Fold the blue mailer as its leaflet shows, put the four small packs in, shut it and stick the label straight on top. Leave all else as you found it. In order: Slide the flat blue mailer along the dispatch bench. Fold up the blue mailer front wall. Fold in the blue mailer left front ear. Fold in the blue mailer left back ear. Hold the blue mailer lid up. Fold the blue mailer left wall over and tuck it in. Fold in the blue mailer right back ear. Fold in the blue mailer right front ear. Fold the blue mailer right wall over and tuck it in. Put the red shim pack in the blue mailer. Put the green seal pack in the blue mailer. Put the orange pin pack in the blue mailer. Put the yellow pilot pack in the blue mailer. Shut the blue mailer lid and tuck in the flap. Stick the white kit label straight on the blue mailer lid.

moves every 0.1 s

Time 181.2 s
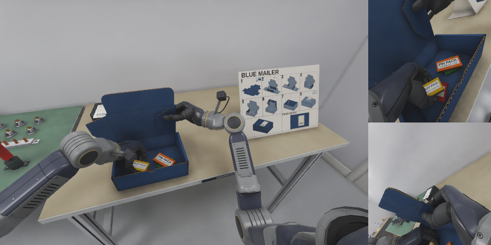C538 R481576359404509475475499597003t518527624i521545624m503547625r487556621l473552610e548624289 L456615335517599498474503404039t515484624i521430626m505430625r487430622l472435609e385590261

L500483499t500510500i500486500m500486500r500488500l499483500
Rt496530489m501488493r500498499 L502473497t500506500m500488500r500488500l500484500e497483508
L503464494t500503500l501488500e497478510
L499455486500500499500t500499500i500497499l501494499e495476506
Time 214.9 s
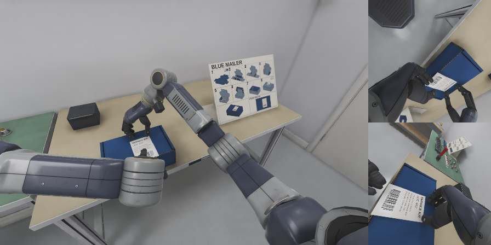C538 R454598357499600501402500479036t515521625i521572625m505573625r488573622l473575609e529583321 L467592325477521595493402520019t515470624i521436625m504436625r487435622l472433609e406545288

L497519496
Rt497499500 L498514503
L497507506
L496503507
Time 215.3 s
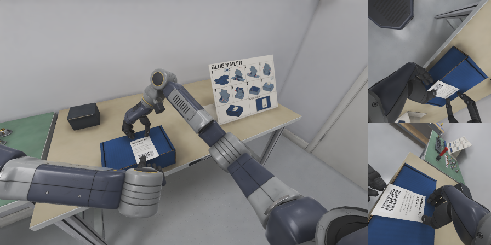C538 R454598357499600501402500479036t515521625i521572625m504573625r488573622l473575609e530582321 L465599325477521595493402520020t515470624i521436625m504436625r487435622l472433609e405548288

Rm499500501 L497501507
L498501504
Rt497499499 L499500502
hold
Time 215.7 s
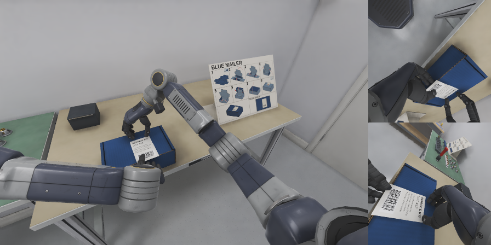C538 R454598357499600501402500479036t515521624i521572625m504572625r488573622l473575609e530583321 L464600326477521595493402520019t515470624i521437625m504436625r487435622l472433609e404548288

Li500498501
Rt498499500
Rm501501501 Li500497501
hold
L500498500i501497500
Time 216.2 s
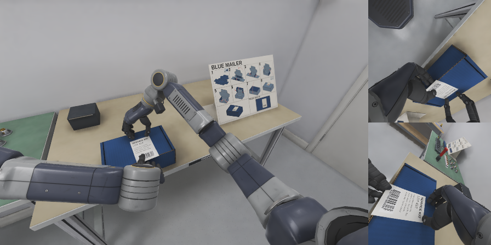C538 R454598357499600501402499479036t514521624i521572625m504572625r488573622l473575609e530583321 L464600326477521595493402520019t515470624i521437625m504436625r487435622l472433609e404548288

Rt498499501 L500495500
L500494500i501497500
L500493500i500501500
Rt498499501 L500493502
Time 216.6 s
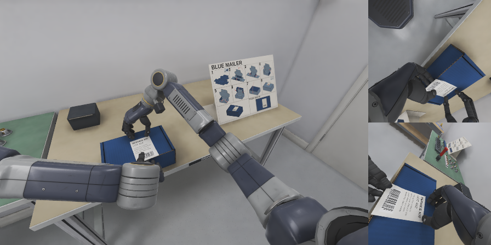C538 R454598357499600501402499479036t515521624i521572625m504573625r488573622l473575609e530583321 L464597326477521595493402520021t515470624i522434625m504436625r487435622l472433609e404547287

L499494503
L498496504
L498497504
L498497505
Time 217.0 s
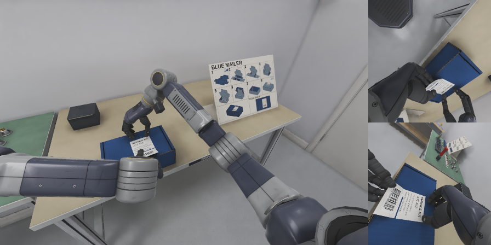C538 R454598357500600501402500479035t515522625i521572625m504573626r488573622l473575609e530582321 L464595328477521595493402520020t515470624i521436625m504436625r487435622l472433609e403546286

L498497506
Rt499498500 L499498504
hold
hold
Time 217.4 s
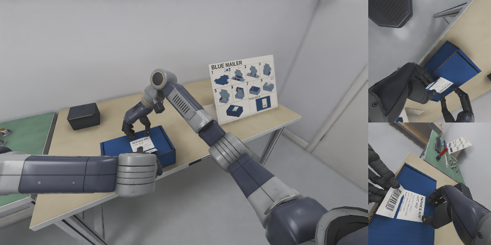C538 R454598357500600501402500479036t515522625i521572625m504573625r488573622l473575609e530582321 L463594330477521595493402520020t515470624i521436625m504436625r487435622l472433609e402546286

hold
L499499502494500497500t500495500i500505500m500504500r500506500l500505500
L499498504488500494500
L499498504485500493500i500505500m500504500r500506500l500505500
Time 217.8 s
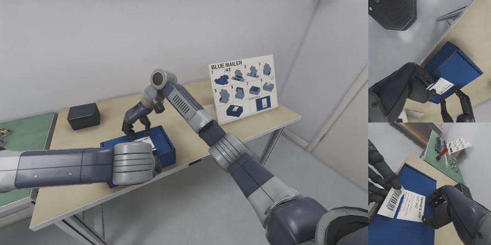C538 R454598357499600501402500479036t515521624i521572625m504572625r488573622l473575609e530582321 L463594330478531593489405529013t516467625i521439626m504439625r487439622l472436609e400547284

Rm499500500 L500499503484500493500t499495500i500505500m500504500r500504500l500505500
L501501502486500493500t500498499i500502499m500500501
L501502502489500494500t500493498i499504499m500501500
L501502501494500497500t500499500i500501500
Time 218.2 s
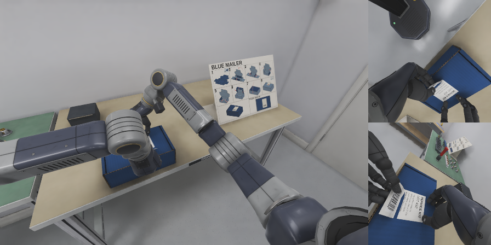C538 R454598357500600501402500479036t514521624i521572625m504572625r488573622l473575609e530582321 L463595331482550585480414546006t515463624i521443625m504441625r487443622l472441609e397550283

L501502500497500499500t500496499i500503500m500502499
Rm500500501 Lt501493498i500504499m500503499
Rt500498500 L501501500t500501500i500501500m500501500
Ri501500500 Lt500498499i500501499r500505500l500504500
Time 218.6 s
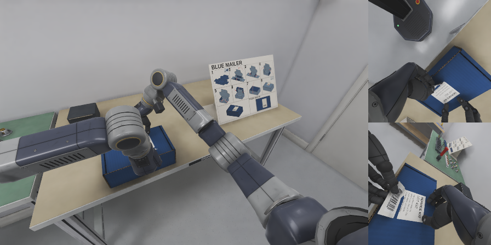C538 R454598357500600501402500479036t514521624i521572625m504572625r488573622l473575609e530582321 L463596331483554583479416550000t516459623i521445625m504443625r487443622l472441609e397551283

Lt500495499i500503499m500501500l500505500
Li500501500m500505498r501497500l500498500
Rm501501501 Li500505498r501497500l500498500
Lt501494498m500505497
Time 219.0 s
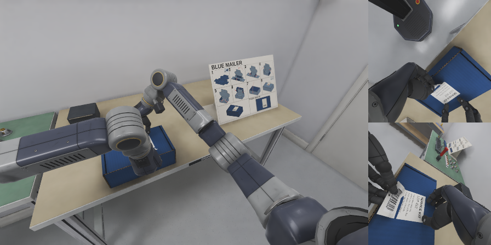C538 R454598357499600501402500479036t515521624i521572625m504572625r488573622l473575609e530583321 L463596331483554583479416550000t515458623i521445625m504445624r487445622l472443609e398551283

Rt500499501 Lt501492498i499505498m500505497r500498500l500498500
Rm500501501 Li499505498r500498500
Lm501505497l500498500
Lt502490496r500498500l500497500
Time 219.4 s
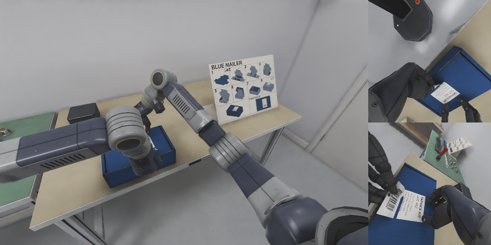C538 R454598357499600501402500479036t515521624i522572625m504572625r488573622l473575609e530582321 L463596331483554583479416550000t515457623i521446624m504446623r488442622l472440609e398551283

hold
hold
hold
L500496502e500495499
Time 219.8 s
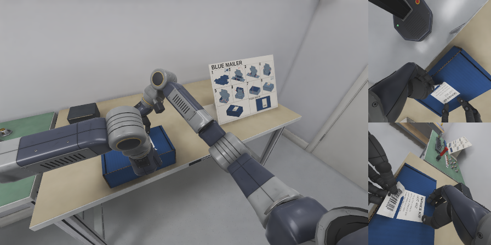C538 R454598357500600501402500479036t515521625i522572625m504572625r488573622l473575609e530582321 L463596331483554583479416550000t515457623i521446624m505446623r488440622l473438609e398551283

L499493503
L498491504
L498490504
L499490504t501493497m500506497r500498500l500499500
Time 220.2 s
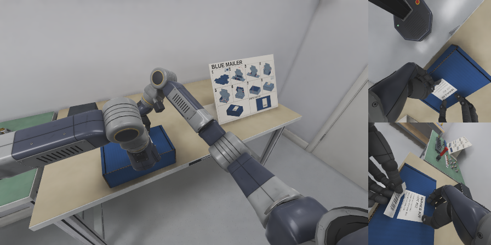C538 R454597357500600501402500479035t515522624i522572625m504572626r488573622l473575609e530582321 L462592333483554582479416551000t516457623i521444625m505444624r488440622l473438609e397548283

L498490505i499505498
L498489506
Rm499501500 L498489506i499507497m500509495
L500492502t501495498i500509497
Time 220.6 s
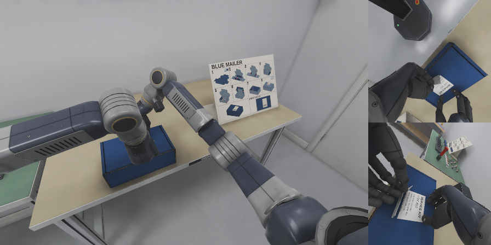C538 R454597357500600501402501479036t515522624i522572625m504573626r488573622l473575609e530582321 L461589336483554582479416550000t516453621i521442626m504446623r488438622l473437609e397547282

L501497500t500497499i500510497m500506497
Rt500498500 Li500508497
Lt500497499
Ri499500500m500500499
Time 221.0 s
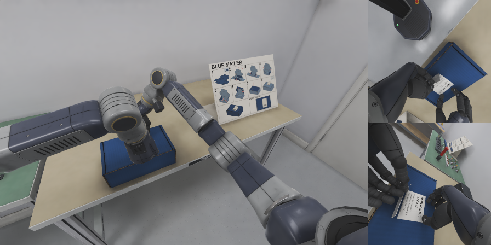C538 R454598357500600501402500479036t515521624i522572625m503573625r488573622l473575609e530582321 L461588336483554583479416550000t517453621i522442626m504449621r488438622l473437609e397547282

hold
R500500500500500500500m501500500
R500499500
Li499507498
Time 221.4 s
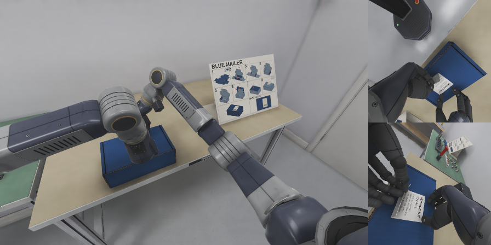C538 R454597357500600501402501479037t515520624i521572625m504573625r488573622l473575609e530581321 L461588335483554583479416550000t516453622i522444625m504449621r488438622l473437609e398547282

hold
Rt500501500
R502502499
R502506499 L501501499
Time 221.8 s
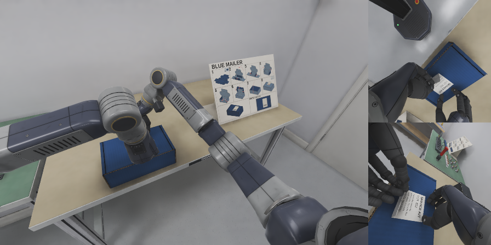C538 R454597357500600501402500479036t515521624i521572625m504573625r488573622l473575609e530582321 L461588335483554583479416550000t516454622i521444625m504449621r488438622l473437609e398547282

R502510499
R502509499499501500500 L501500499
Ri501500500
hold
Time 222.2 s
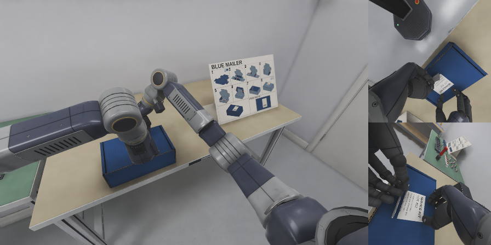C538 R454598357499600501402500480036t514521624i521572625m504573625r488573622l473575609e530583321 L461588335483554583479416550000t516454622i521444625m504449621r488438622l473437609e397547283

Rt502500501
Lt499515503i500494501m500489504r500499499l500499500
Ri500501500 Lt499518503i500490501m500487504r500496499l500495500
Rm499499501 Lm500487503
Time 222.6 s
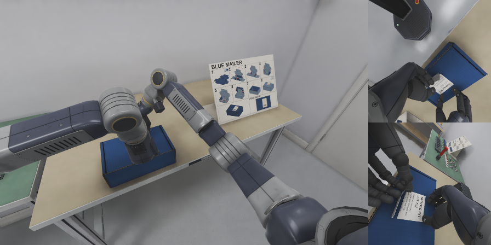C538 R454598357500600501402500480036t514522624i521572625m504573625r488573622l473575609e530582321 L461588335483554583479416550006t516463624i521443625m504441624r488437621l473435609e397547283

Li500490501r500497500l500497500
Rt503500501 Lt500503500i500489501
Rt503500501i500499500 Li500488501
Li500488502
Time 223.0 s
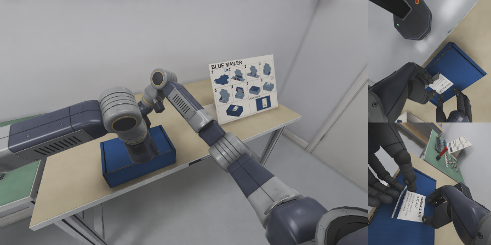C538 R454598357500600501402500480036t514521625i521572625m504572626r488573622l473575609e530582322 L461588336483553583479416550019t515472625i521440623m504435625r488434621l473432609e397547283

Rt504500500 Li500487503
L500502500i500487503
Li500486504
Rt505500500 Li500485504
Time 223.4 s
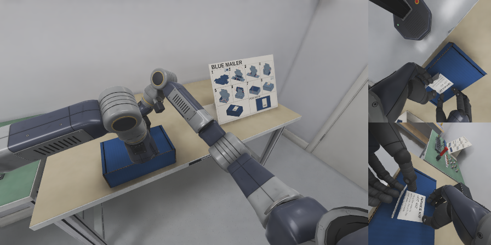C538 R454598357500600501402500479036t514521624i521572625m504572625r488573622l473575609e530582322 L461588335483553583479416550020t515472625i521439624m504435625r488434621l473432609e397547283

Li500484504
Li501483503
R502508500t505494500i500506500m500507500r499506500l500506500 L501503501i501482503
R502504500t506484500i500515500m501516500r500513500l500514500 L501501502497500499500
